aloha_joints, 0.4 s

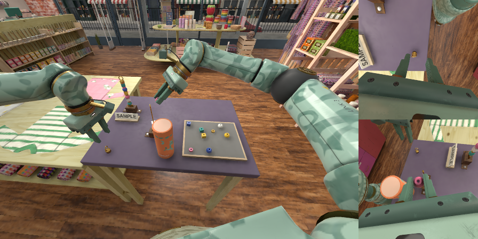R joints 93 30 -83 78 -79 80 -78, 522 -30 1198, -9 71 -70, 99 13 1, 24. L joints 111 40 -111 102 -106 93 -90, 460 198 1114, -1 0 -100, -87 49 1, 38. Torso joints 432. Base. Camera 117 -19 1472, 70 -16 -70, -23 -97 0
[1.930, 0.706, -1.941, 1.781, -1.857, 1.628, -1.564, 0.35, 1.616, 0.516, -1.445, 1.353, -1.372, 1.391, -1.361, 0.22, 0.432, 0.000, 0.000, 0.000]

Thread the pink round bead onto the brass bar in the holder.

[1.931, 0.704, -1.941, 1.782, -1.857, 1.628, -1.562, 0.35, 1.617, 0.421, -1.448, 1.273, -1.380, 1.376, -1.346, 0.18, 0.432, 0.000, 0.000, 0.000]
